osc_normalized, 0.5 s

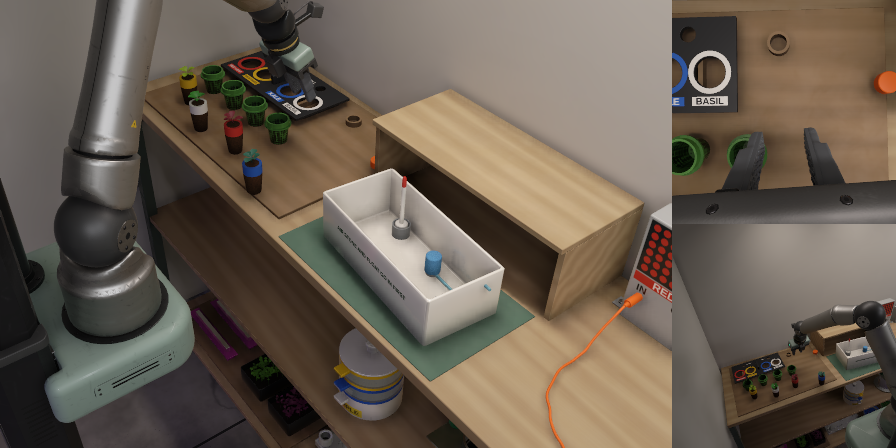R 570 242 141, 34 2 -94, 9 -100 1, 36. Base. Camera -201 -912 921, 46 62 -63, 80 -59 0

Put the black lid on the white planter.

[0.182, 0.689, -0.113, 0.009, -0.095, -0.049, 0.34, 0.000, 0.000, 0.000]
